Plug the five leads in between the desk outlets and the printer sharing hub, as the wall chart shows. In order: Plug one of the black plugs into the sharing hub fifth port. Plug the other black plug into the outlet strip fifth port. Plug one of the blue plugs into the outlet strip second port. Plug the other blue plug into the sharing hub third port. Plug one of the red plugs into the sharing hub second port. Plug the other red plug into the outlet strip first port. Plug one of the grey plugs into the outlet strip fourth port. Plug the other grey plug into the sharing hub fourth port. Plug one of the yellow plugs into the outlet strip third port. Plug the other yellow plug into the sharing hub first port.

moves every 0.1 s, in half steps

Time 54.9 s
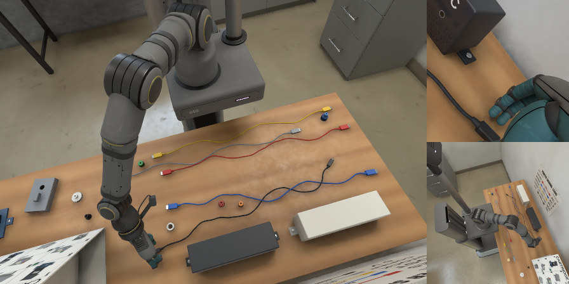C560 R442687266500600500542500409031t513518605i518561605m504561605e457580330

R500506498
R500504500
R500504500
R500504500
R500506500
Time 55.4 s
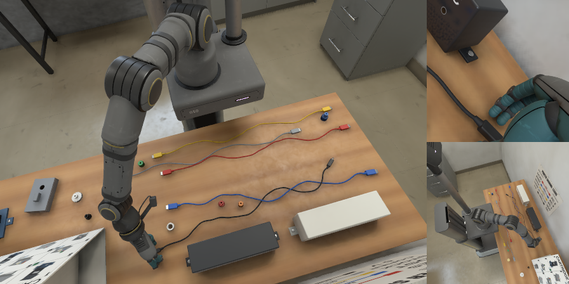C560 R442688266500600500542500409031t513518605i518561605m504561605e457581330

R500506500
R500506500
R500500500
Rt499500500
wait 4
R502502502500502500500
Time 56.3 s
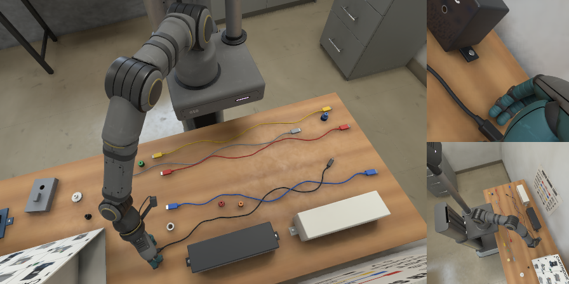C560 R442688266500600500542500409031t513518605i518561605m504561605e457581330

R504504503t500503500i500498500m500498500
R504504503t500505500i500496500m500496500
Rt501505500i500496500m500496500
Rt501506500i500496500m500496500
Rt501506500i500496500m500495500
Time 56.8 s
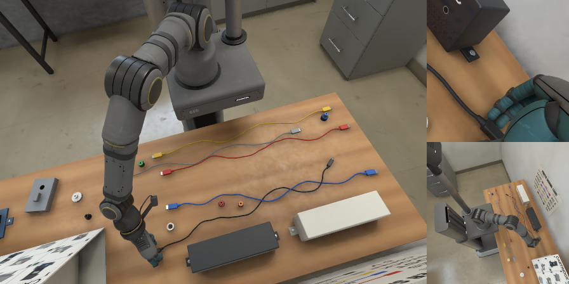C560 R442688266500600500541500409024t511520605i518556605m504556605e457581330

Rt501507499i500496500
Rt501507499i500495500m500495500
Rt501508499i500495500m500495500
Ri500495500m500495500
Ri500495500m500495500
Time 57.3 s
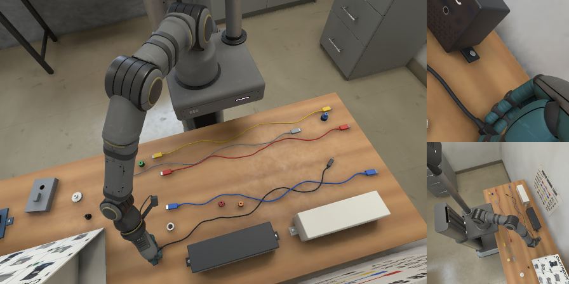C560 R443688266500600500541500409011t512526605i518550605m504549605e457581330

Rt501505500i500495500m500495500
Rt501500500i500494500m500500499
Rt501505499i500497499m500499499
Rt501512496i499493497m500497498
Rt502518494i499490495m500494498
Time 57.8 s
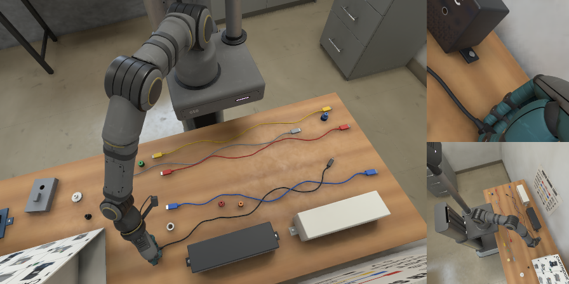C560 R443688266500600500541500409008t512527604i518548606m503547605e457581330

Rt502518494i499489495
Rt502518494i499488495m500493498
R500504502m501493497
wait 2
R500500500
hold
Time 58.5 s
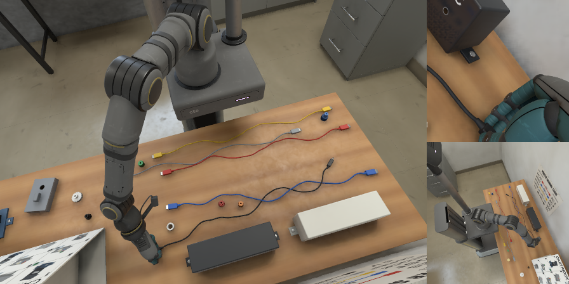C560 R443688266500600500542500409007t512528604i517547605m504547605e457581330

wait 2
Rt501511496i500493497m500496498
Rt500502500i500499500m500499500
Rt500499500i500501500m500501500
Rt500499500i500502500m500502500
Rt500498500i500502500m500502500
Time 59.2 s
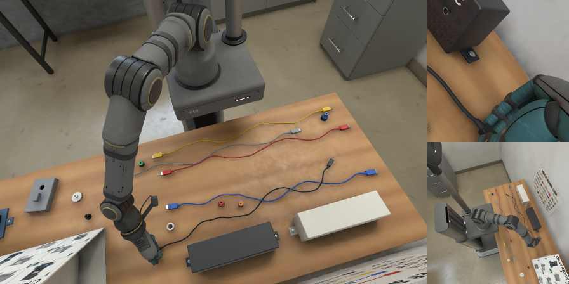C560 R443688266500600500541500409010t512526605i517549605m504548606e457581330

Rt500498500i500503500m500503500
Rt500493500i500508500m500508500
Rt501493500i500509500
Rt501493500i501508500
hold
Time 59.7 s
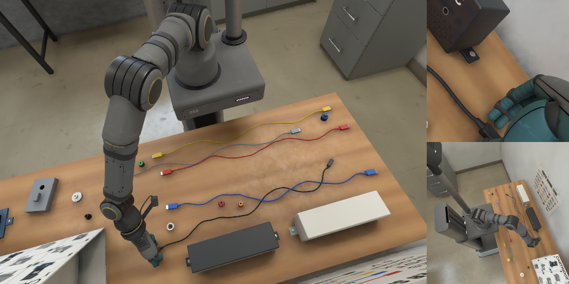C560 R443688266500600500541500409025t513519605i517558605m504556605e457581330

Ri501503500
R496502499t500503500
R496504499t500506500i500496500m500496500
Rm500495500
R498504500t499506500i500495500m500495500
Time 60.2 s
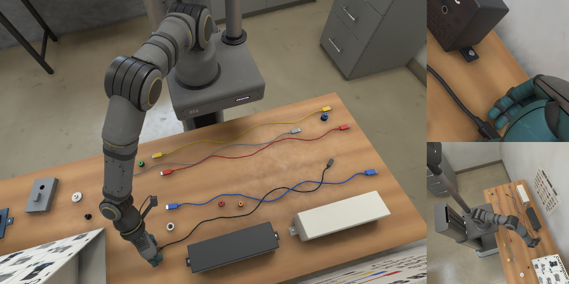C560 R442688266500600500541500409022t513520605i518557605m504554605e457581330

Rt499506500i500495500m500495500
Rt499506500i500495500m500495500
Rt499507499i500495500m500494500
Rt499508499i500495500m500494500
Rt499509499i500495500m500494500
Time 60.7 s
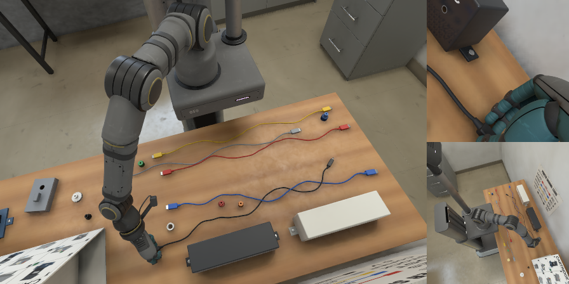C560 R442688266500600500541500409011t513524605i518550605m504546606e457581330

Rt500503499i500494500m500499499
Ri500494500
Rt500510497i500496498m500496498
Rt501518495i499493496m500493497
Rt502523492i499490494m500492496
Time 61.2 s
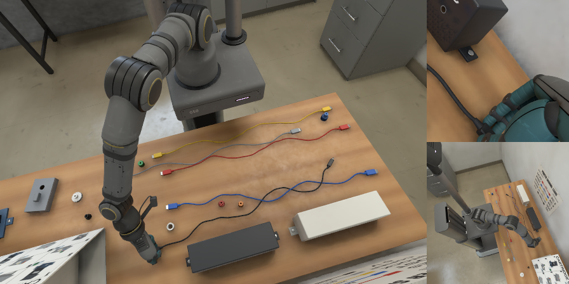C560 R442688266500600500541500409008t513526605i518547606m504545606e457581330

hold
Rt502521493
hold
hold
R502476500
R504446503500498498500
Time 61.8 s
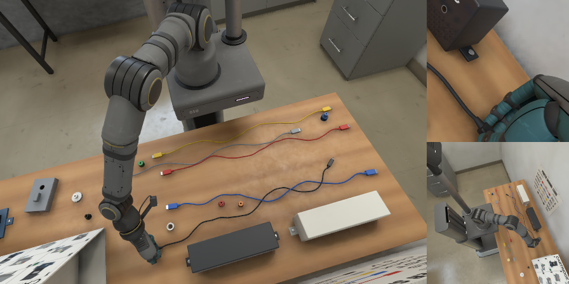C560 R442688266500600500541500409007t513527605i517547605m503545606e457581330

R507406503498492500500
R515382509500488500500
R528370513500480500500
R542370514500472500500
R555374511500466498500
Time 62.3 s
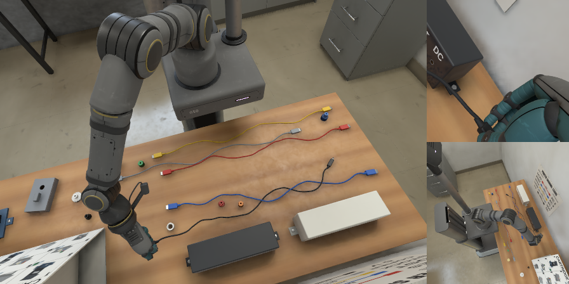C560 R446664268500600499551499414006t513527605i517547605m503545606e462562336

R567380503502464498500
R574384498502462498500
R578388497502462500500e545454529
R571396510502458500500
R559404530502456500500t500520493
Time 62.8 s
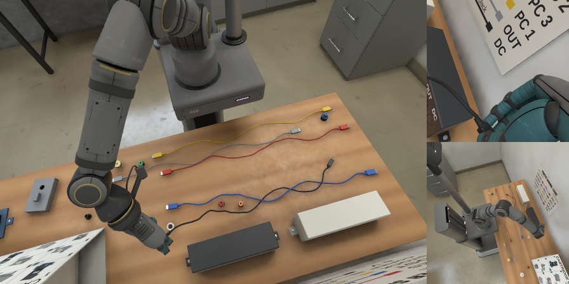C560 R462639268500600499573500432006t513527605i517547605m503545605e471550343

R539418554500454498500
R520430575500452498500
R503446590500452498500
R492460596502452500500
R489480591502452500500
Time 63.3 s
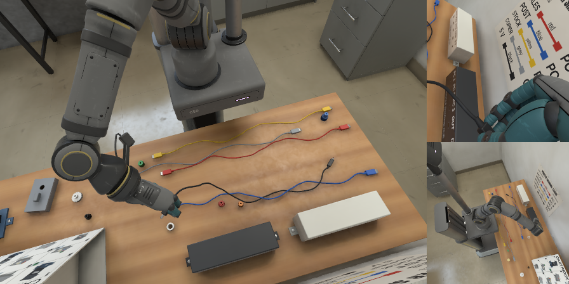C560 R466624284500600499592499461007t513527605i517547605m503545605e472541354

R492500576502452500500
R498524553502452500500
R505548527502452500500
R515574497502454500500
R523594474502454498500
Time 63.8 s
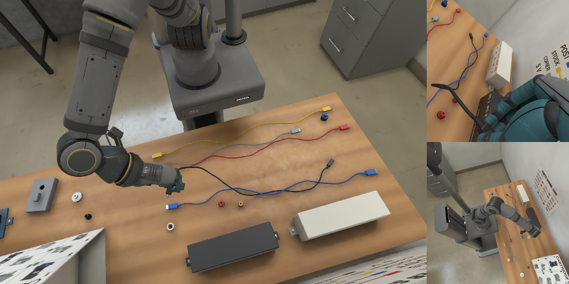C560 R466630295500600500600500496006t513527605i517547605m503545605e470542352

R529608457500456500500
R530616449500456500500e503596411
R529622446498458500500
R524624452500462500500
R514624468498474500500
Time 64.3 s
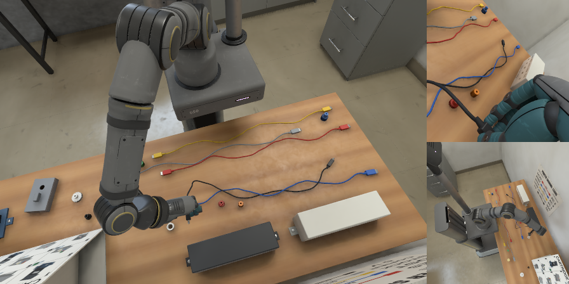C560 R472655285500600501596499529007t513527605i517547605m503545605e470563333

R507620483498486500500
R502604492
R502584492
R502558488
R503538486
